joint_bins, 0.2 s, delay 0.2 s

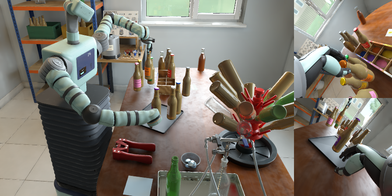R joints 60 32 -56 62 135 -74 -44, 508 -41 97, -20 24 -95, 4 97 24, 30, tips 12 18 104, 20 61 105, 5 61 106. L joints 90 127 -94 128 101 -107 146, 286 563 298, 0 0 -100, 1 -100 0, 20, tips 13 -22 104, 20 -52 105, 5 -56 106. Torso joints 266. Base. Camera 845 -1116 899, -28 82 -49, 95 32 0

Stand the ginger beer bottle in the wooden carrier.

128 128 128 128 128 128 128 96 128 128 128 128 128 128 128 128 128 130 118 128 115 116 148 97 16 128 128 128 128 128 128 128 128 128 128 128 128 128
